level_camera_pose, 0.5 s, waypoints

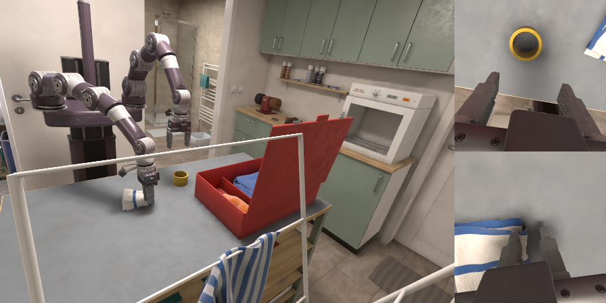R -246 582 801, 12 99 -11, 59 -16 -79, 27. L -178 416 1022, -1 100 0, -78 -1 -62, 80. Base. Camera 1462, 5 38 92, 99 -13 0
R439646450512599489559484421027 L455604506499600500422499438080 B500500500

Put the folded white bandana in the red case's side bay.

R434638451508599488542486411031 L455604505
